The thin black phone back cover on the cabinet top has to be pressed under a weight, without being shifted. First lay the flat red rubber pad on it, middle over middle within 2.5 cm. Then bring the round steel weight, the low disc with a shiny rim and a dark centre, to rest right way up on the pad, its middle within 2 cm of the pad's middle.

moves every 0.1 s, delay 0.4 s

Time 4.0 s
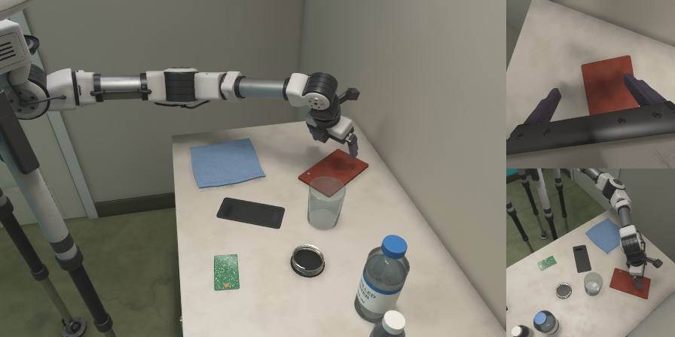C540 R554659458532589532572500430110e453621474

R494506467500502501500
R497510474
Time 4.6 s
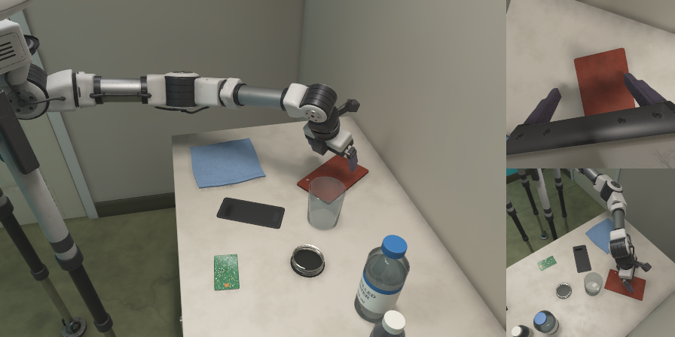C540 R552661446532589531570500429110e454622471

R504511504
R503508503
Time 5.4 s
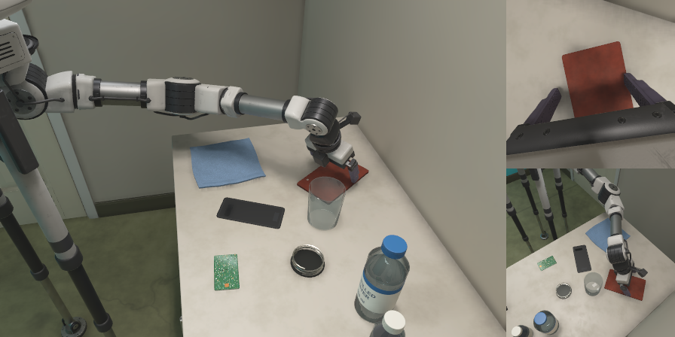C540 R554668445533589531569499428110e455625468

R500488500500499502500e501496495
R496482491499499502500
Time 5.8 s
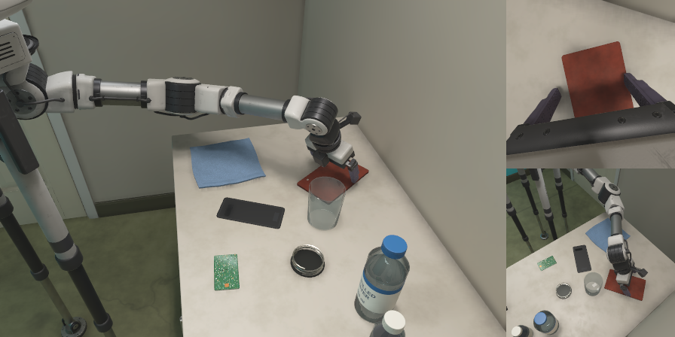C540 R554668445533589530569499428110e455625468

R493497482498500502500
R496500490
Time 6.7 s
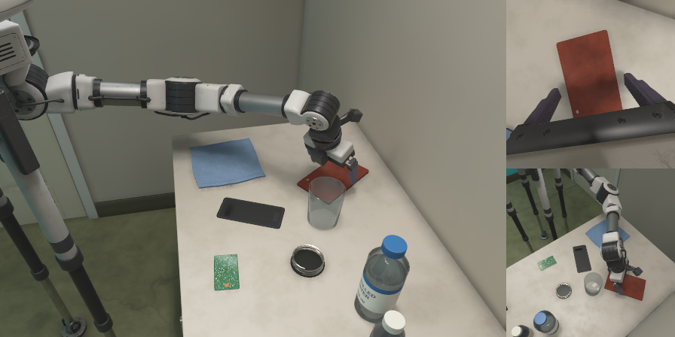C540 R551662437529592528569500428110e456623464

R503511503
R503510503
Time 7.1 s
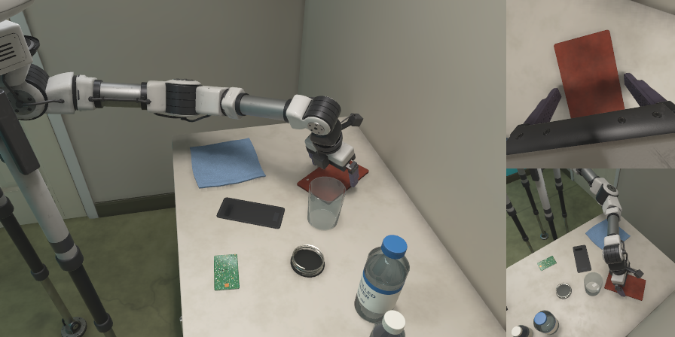C540 R552666439529592528569500428110e456624464

hold
hold
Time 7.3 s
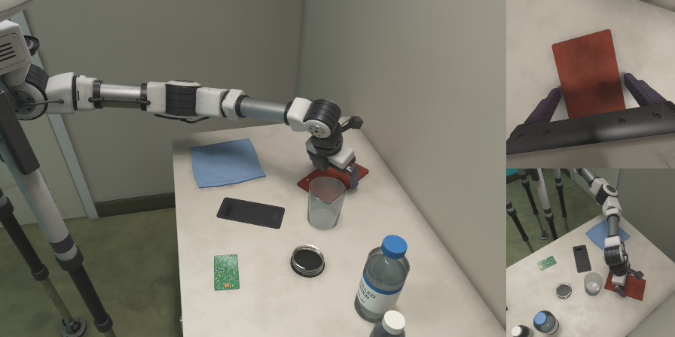C540 R553668440529592528569500428110e456625464

R500500500501500500483
hold
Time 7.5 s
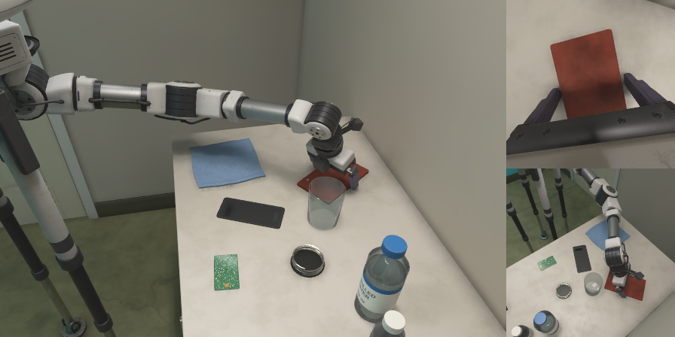C540 R553670440529592528569500428110e455625463

hold
hold
hold
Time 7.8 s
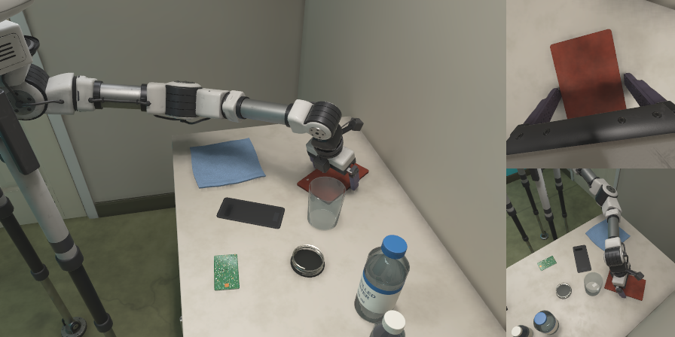C540 R553670440529592528569500428110e455625463

hold
hold
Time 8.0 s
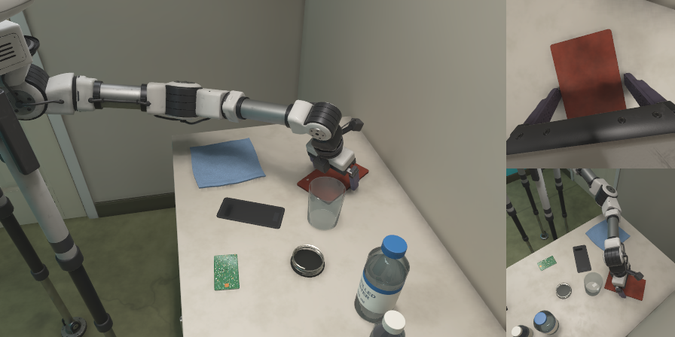C540 R553669440529591528569500428110e456625463

hold
R500489500500502500493
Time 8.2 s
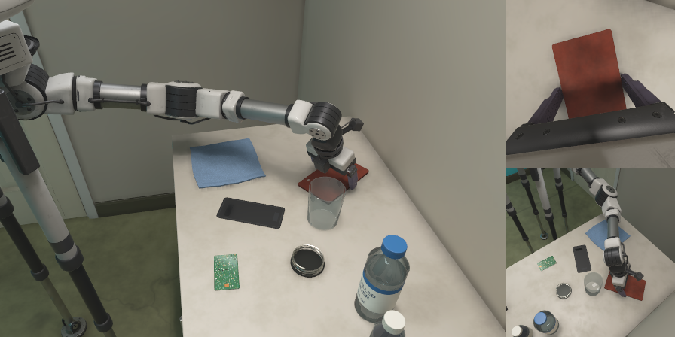C540 R553669440529591528569500428099e456625463

R498476500500504500504
R488465502500510500500
R475465505500515500500
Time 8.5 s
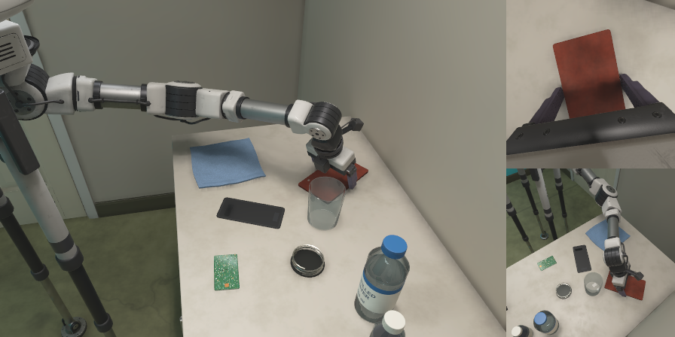C540 R553669440529591528569500428097e456625463

R462475508499519500500
R453487508499519501500
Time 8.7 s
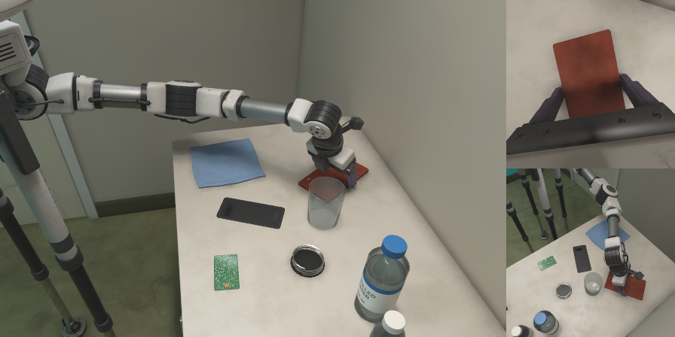C540 R553667440529591528568500427098e456625464

R448497504500520501500e474523548
R447500499500520501500e474516543
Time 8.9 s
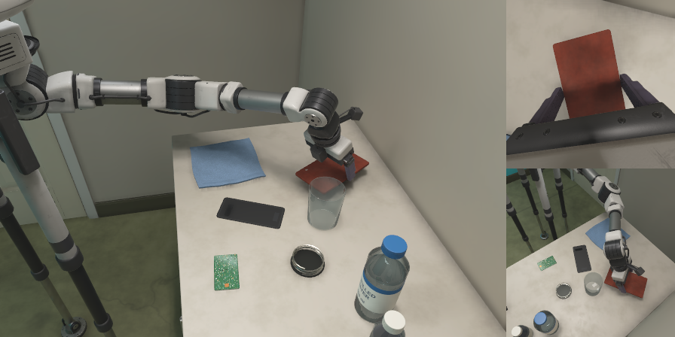C540 R550660440532591526562501422097e455623467

R448502489500520501500e477507536
R450502480500520501500e482505526
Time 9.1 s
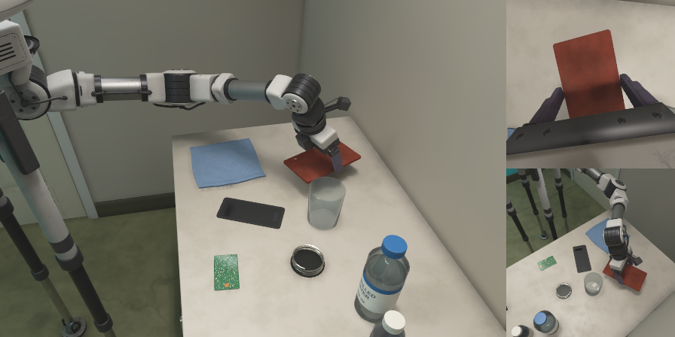C540 R542655442536591521551500414097e452624478

R455502469500520501500e489508513
R461503461500520501500
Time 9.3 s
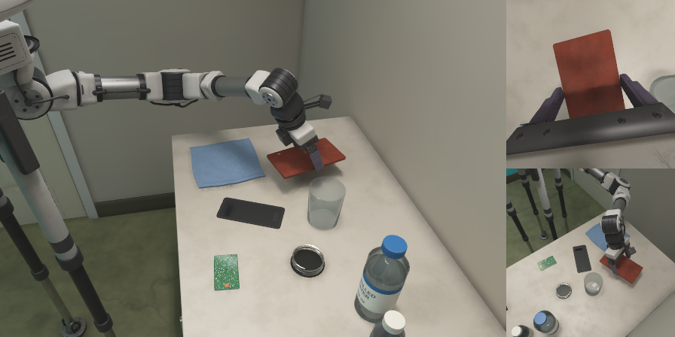C540 R531655442538591516538500408097e447628488

R468502454500520501500
R474503449500520501500
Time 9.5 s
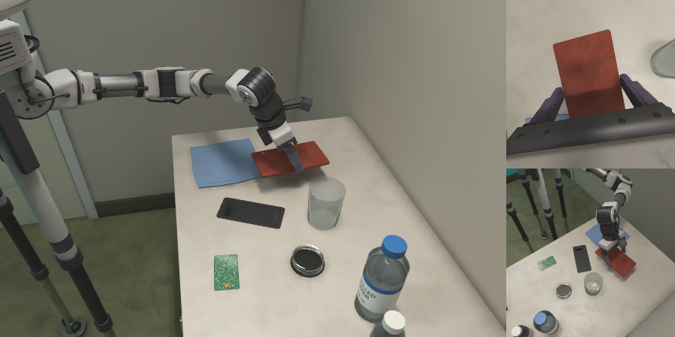C540 R521655440540591511526500403097e441630496

R479506449500519501500
R483511454500518501500
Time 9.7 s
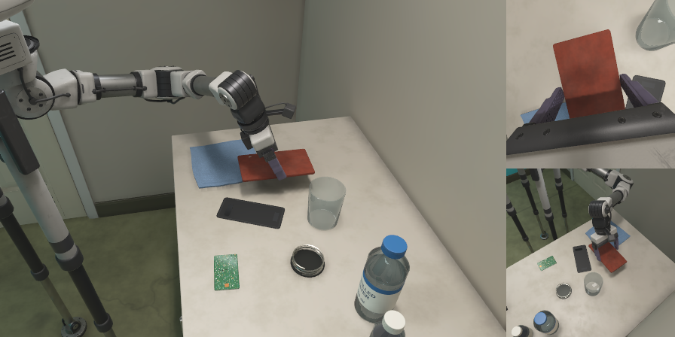C540 R512655433541591505512500401097e439632499

R489516469499513500500
R494519484499507500500
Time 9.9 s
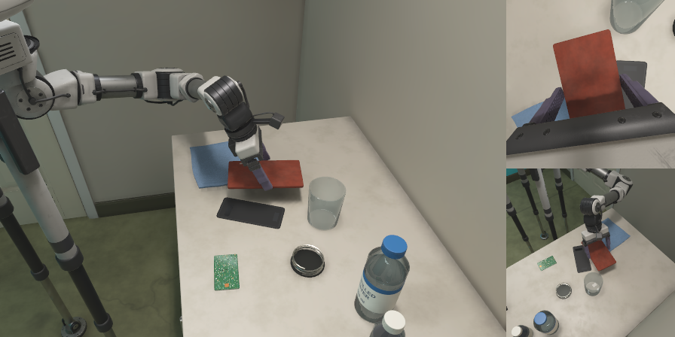C540 R506655424541591500498500400097e439633498

R498513495
R500505499500501500500
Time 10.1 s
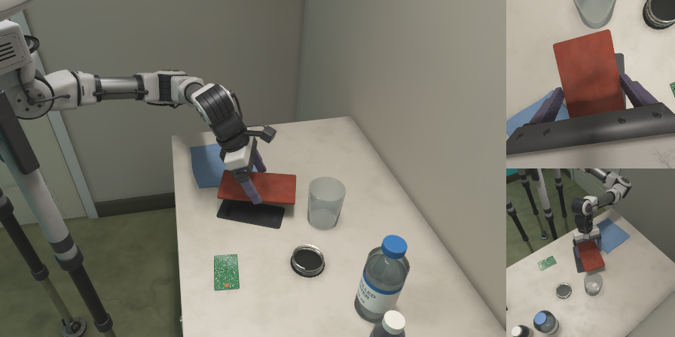C540 R502657413540592495485501401097e441633495

hold
hold
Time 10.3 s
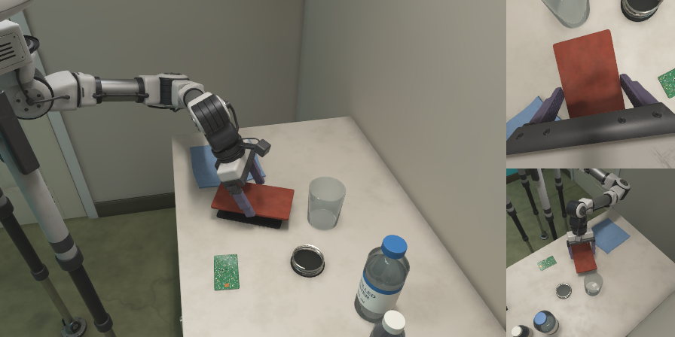C540 R500661408539591491477500403097e443634492

hold
R498507504
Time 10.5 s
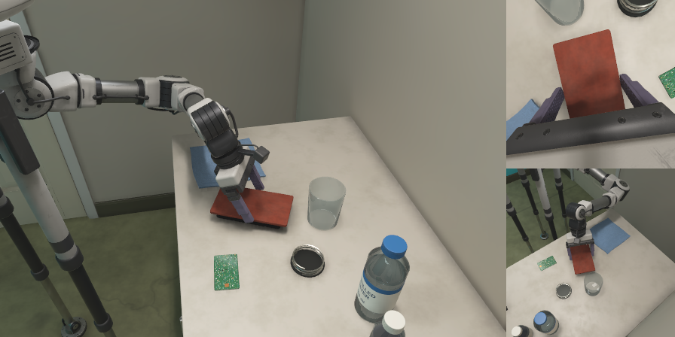C540 R500663407539592490476500403097e442636492

R497515506
R497517505
R499513502
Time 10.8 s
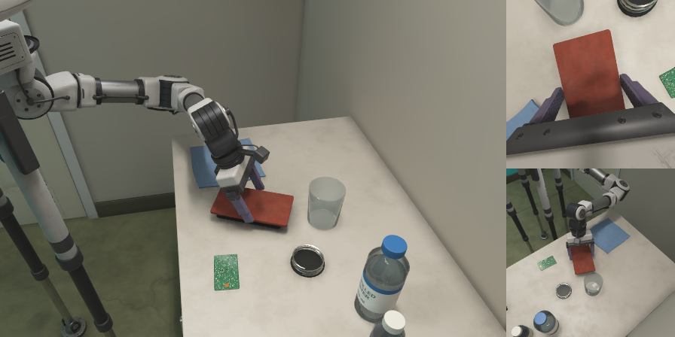C540 R500663407539592490475500403097e442636492

R500506501
hold
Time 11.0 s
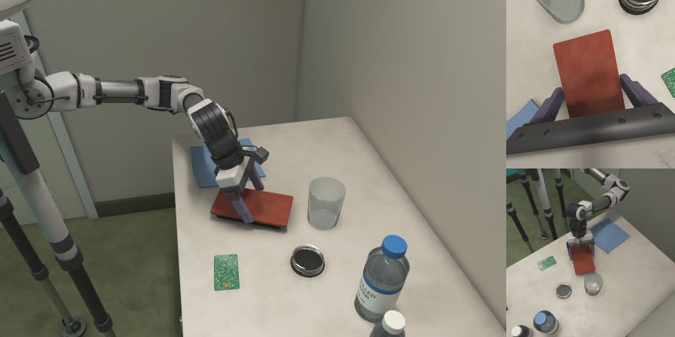C540 R499665408539592490475500403097e442636493

hold
hold
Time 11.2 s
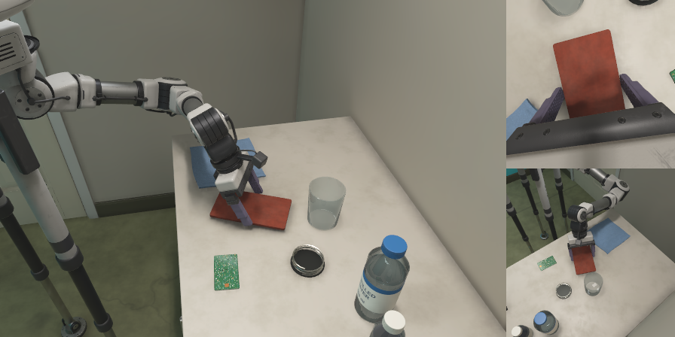C540 R499668409539592490475500403097e440638494

R500501500
R500503500
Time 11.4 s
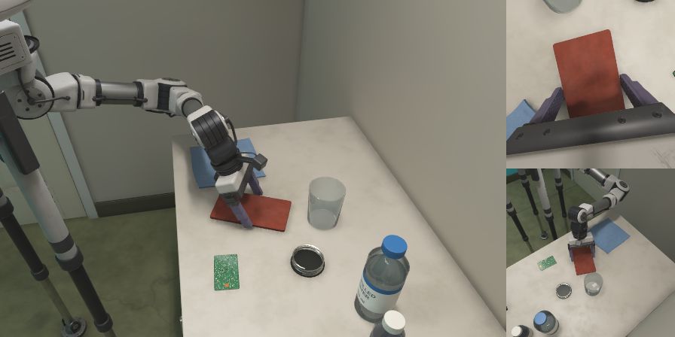C540 R499669409539592490475500403097e440639494

R500500500
hold
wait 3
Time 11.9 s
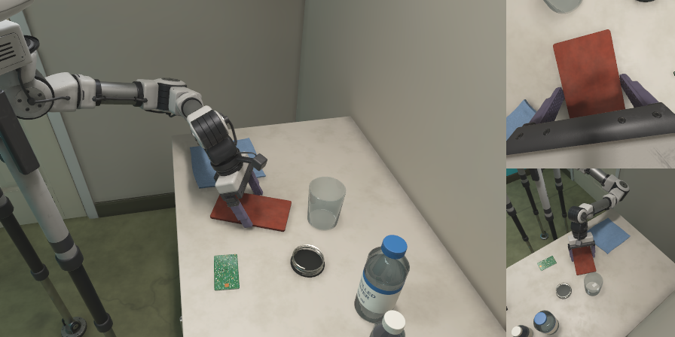C540 R499669409539591490475500403097e440639494

hold
R500500500500500500513
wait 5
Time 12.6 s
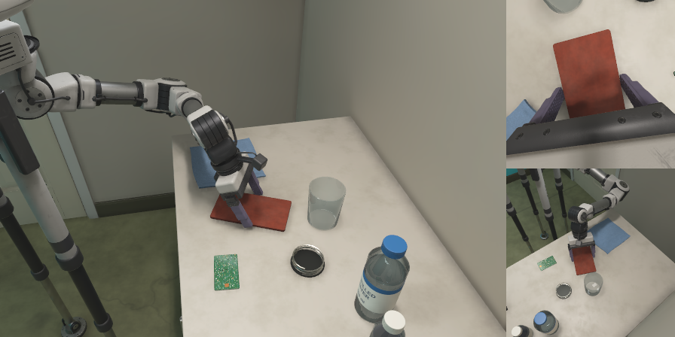C540 R499669409539591490475500403097e440639494

R500488500
R501475498
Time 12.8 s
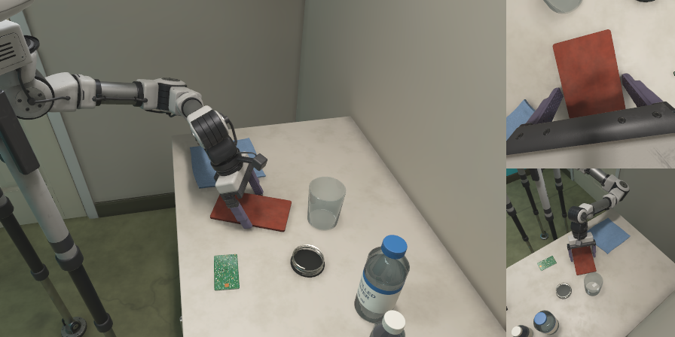C540 R499669409539591490475500403110e440639494

R506464489499499498500
R513463477499499496500
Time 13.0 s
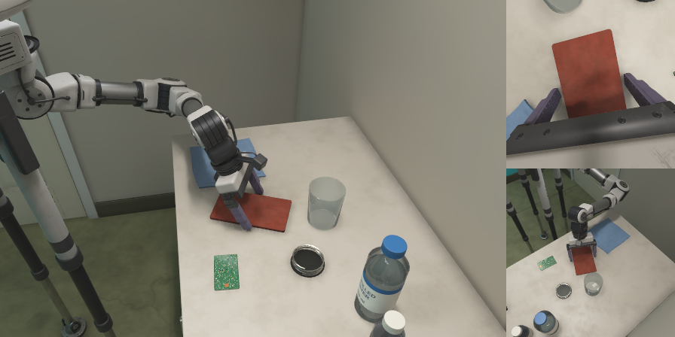C540 R499669409539591490475500403110e440639494

R521473464499500495500
R526487454499500495500
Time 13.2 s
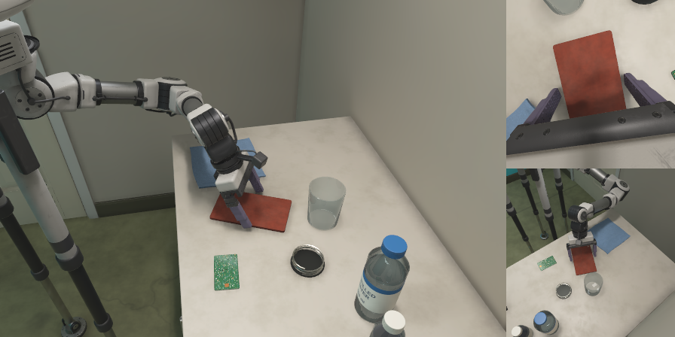C540 R499666409539591490475500403110e440639494

R528496449499500495500
R530499448499500495500
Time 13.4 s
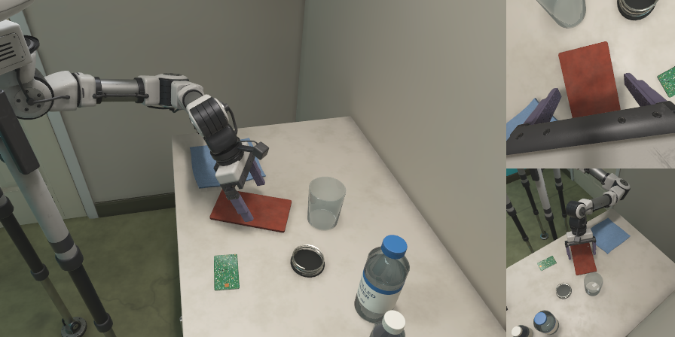C540 R501659407541591490476500403110e442635493

R530503451498500495500
R529507457498499495500e510499458
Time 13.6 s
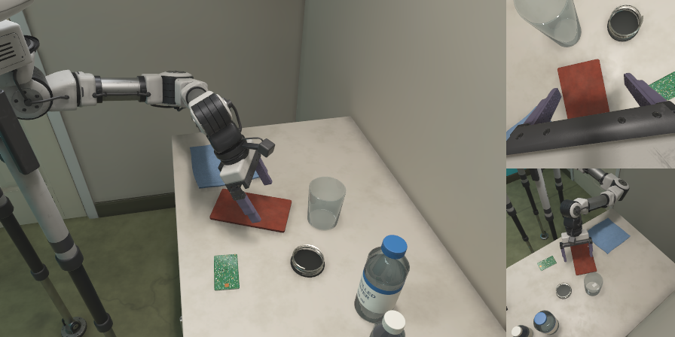C540 R505654399544589489476500403110e447630487

R523512471499500496500e505504471
R516514484499500497500
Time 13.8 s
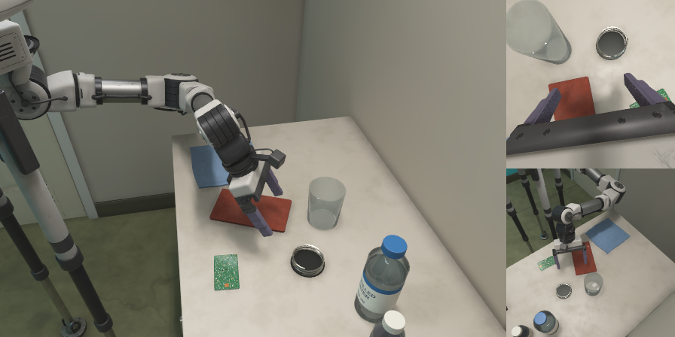C540 R511653388546588489476500403110e451628478

R509511496
hold
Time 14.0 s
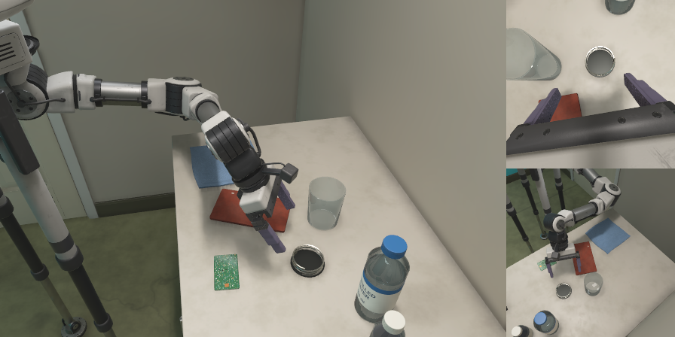C540 R517654379549586488476500403110e454626469

R501501500
hold
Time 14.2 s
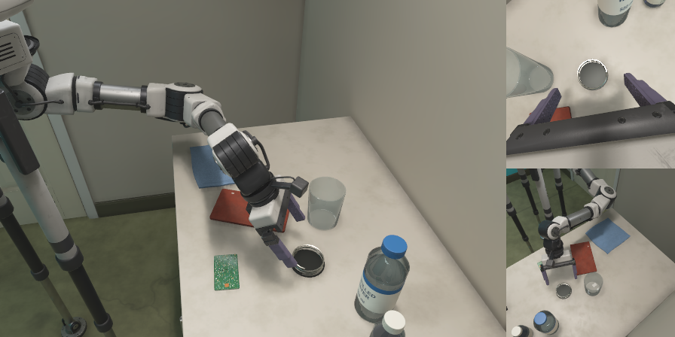C540 R521656373551585488477500403110e456626462

hold
R503509499500500500484
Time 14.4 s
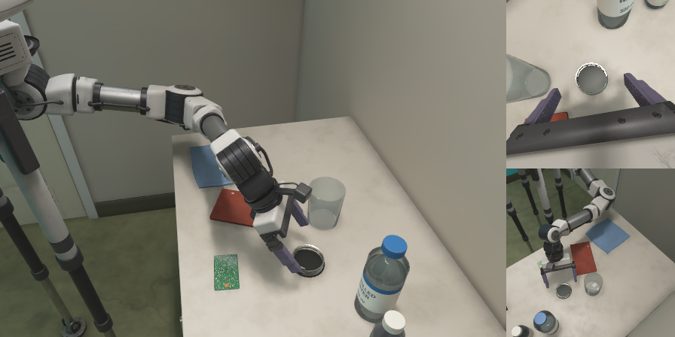C540 R523658373552585488477500403110e456627461

R506517497
R509521497
R509518497
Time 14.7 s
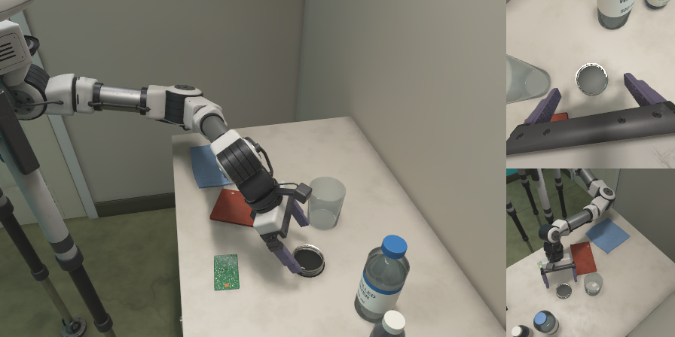C540 R523658373552585487477500403110e456627461

R508513498
R506510499
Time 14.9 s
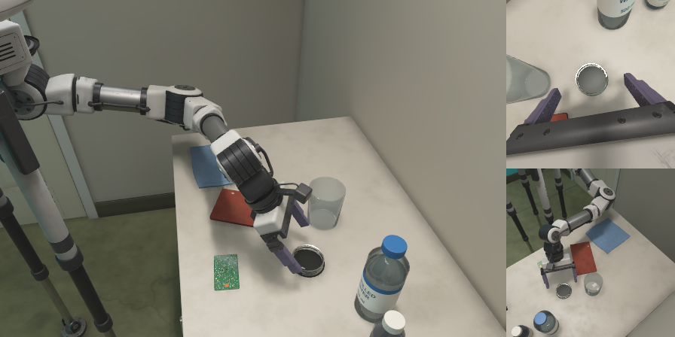C540 R523659373552585487477500403110e456628460

R504506499
hold
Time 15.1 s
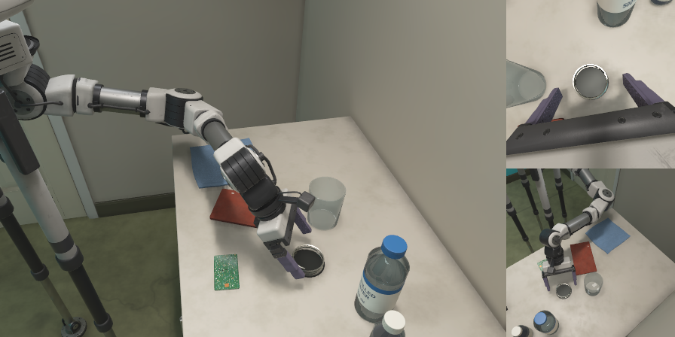C540 R525664372552585488477500403099e455629459

hold
hold
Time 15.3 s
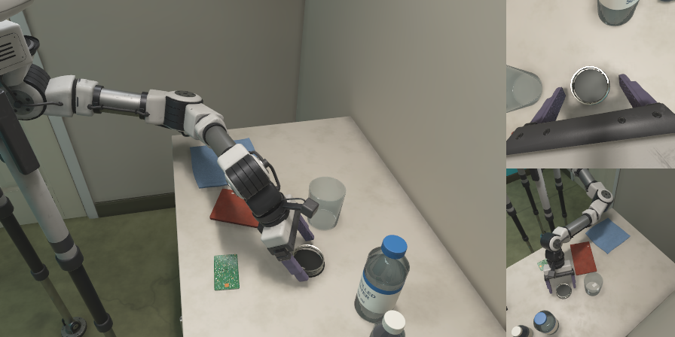C540 R527667371552585488477500403094e455630458

R500500500500500500460
R500500500500500500460
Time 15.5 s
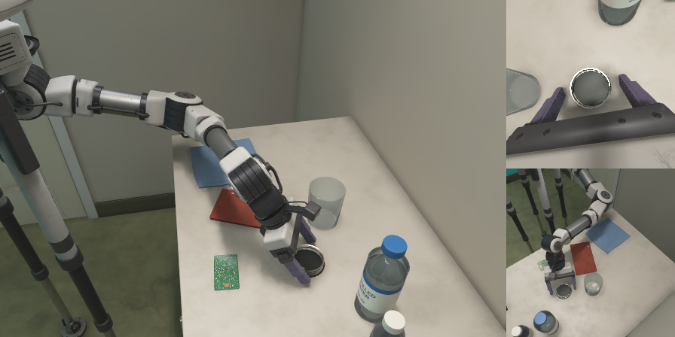C540 R528668371552585487477500403094e455631458

R500500500500500500460
hold
R500500500500500500460
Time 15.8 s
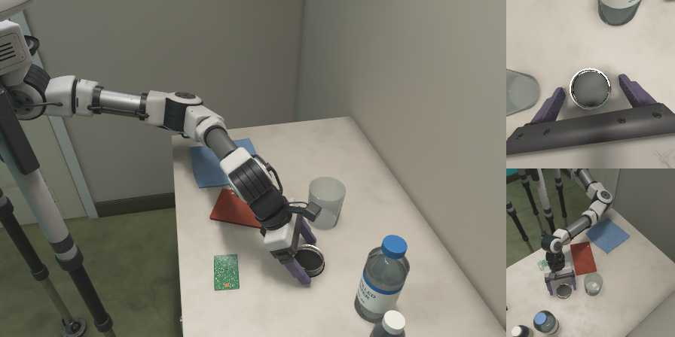C540 R528668371552585487477500403094e455631458

R499500500500500500460
R500500500500500500490
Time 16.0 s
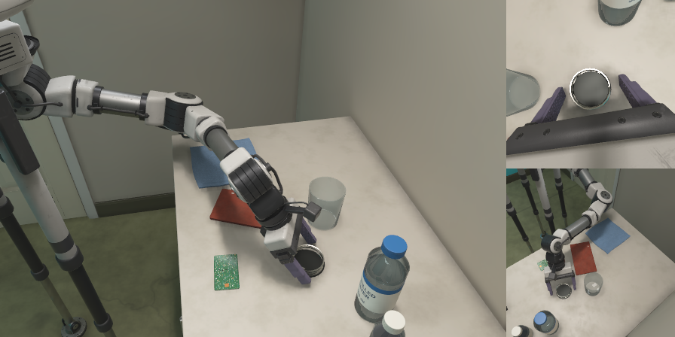C540 R528668371552585487477500403085e455631458

R500500500500500500490
R500494501500500500490
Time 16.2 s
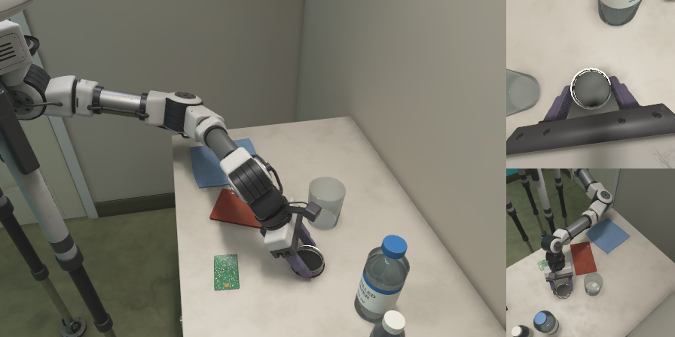C540 R528668371552585487477500403064e455631458

R499483500
R492473503500501500500
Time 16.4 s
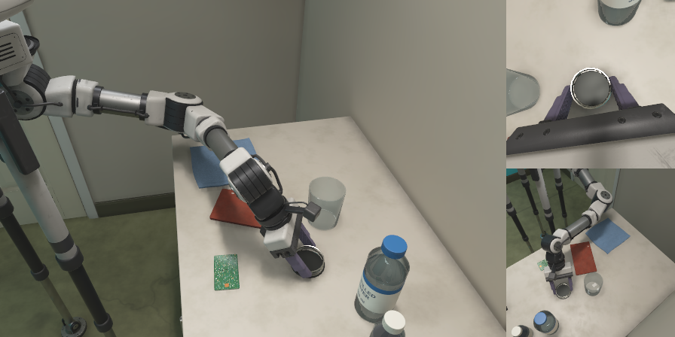C540 R527668371552585487477500403063e455631458

R480468508
R468474516500501500500
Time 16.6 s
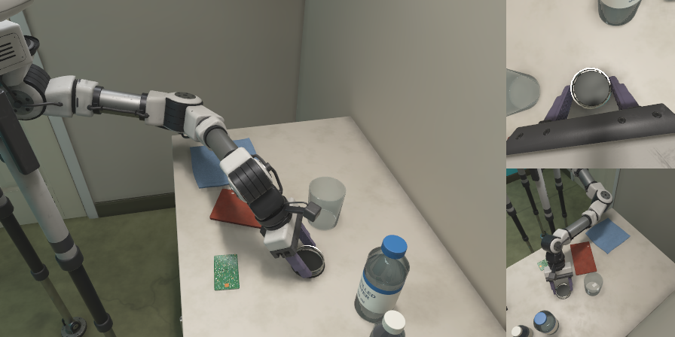C540 R528668371552585487477500403063e455631458

R459486522
R457496530501501500500
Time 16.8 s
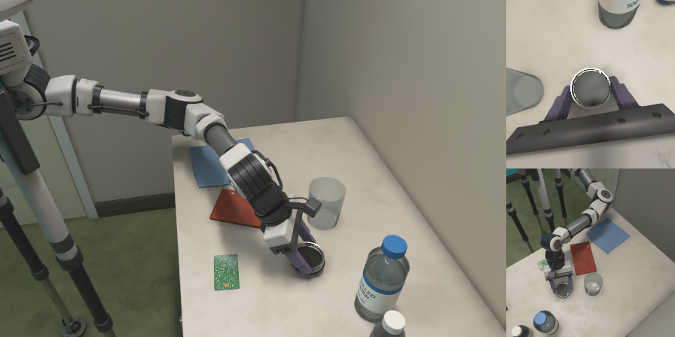C540 R527664371552585487477500403063e455630458

R459501537501502501500e485514542
R466502543
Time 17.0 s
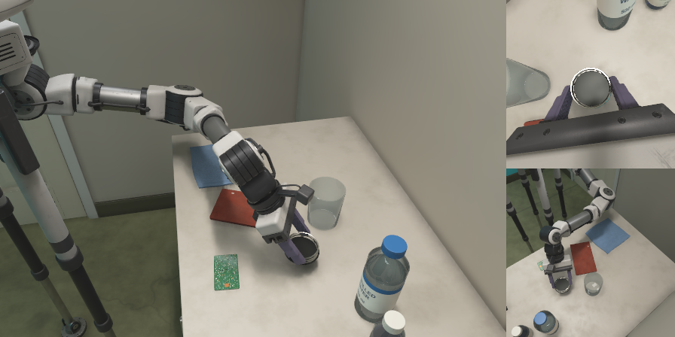C540 R522658373552584487476500403063e456627461

R474501548500501501500
R481503550500501500500
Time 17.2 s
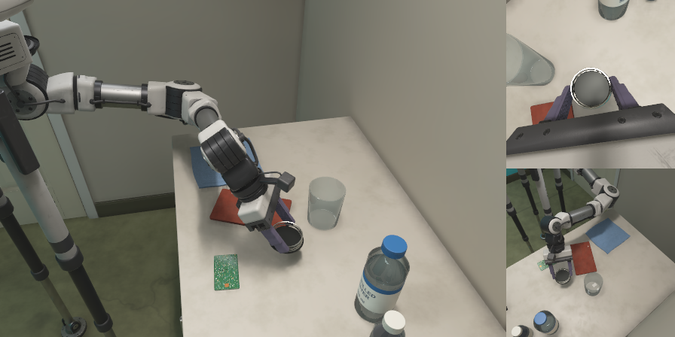C540 R514655378552584486475500403063e454627467

R488506550
R493511540500501501500
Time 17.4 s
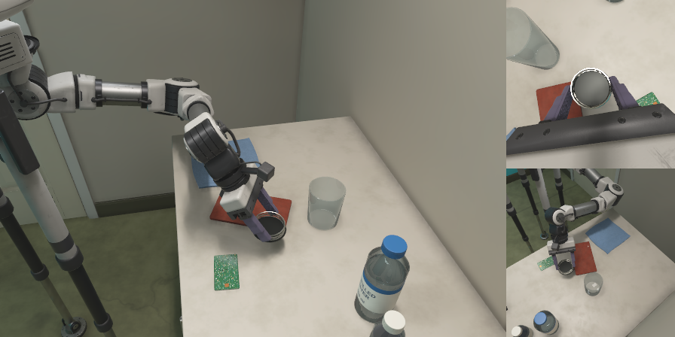C540 R506655386552584486474500404063e452630475

R497515524
R498514510
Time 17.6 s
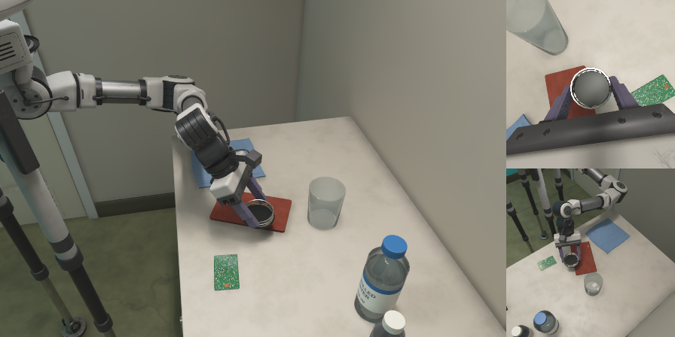C540 R501655396552584486473500404063e447632484

R499508503
R500502501
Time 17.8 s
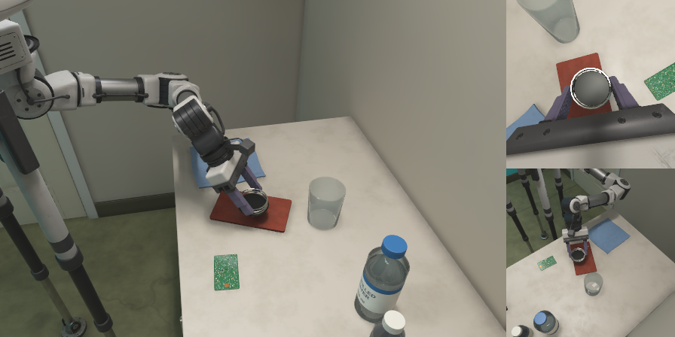C540 R499657405552584485472500404063e442634494

hold
hold
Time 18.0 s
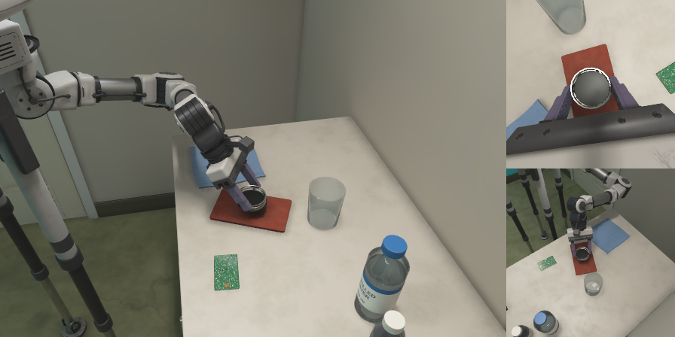C540 R498660409551585485472500404063e438637498

R500506499
R501512498
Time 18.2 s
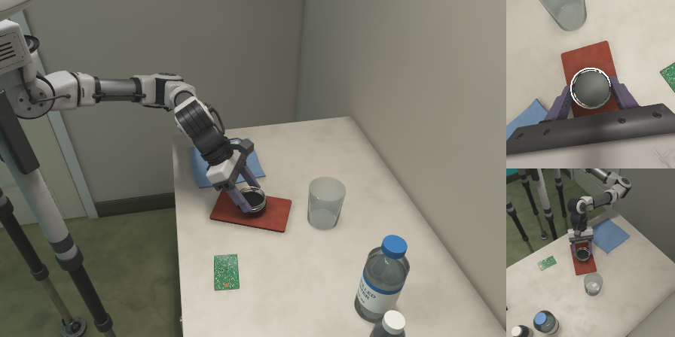C540 R498661409551585485472500404063e437638499

R501514498501501499500
R501510499
R500505500500500500500
hold
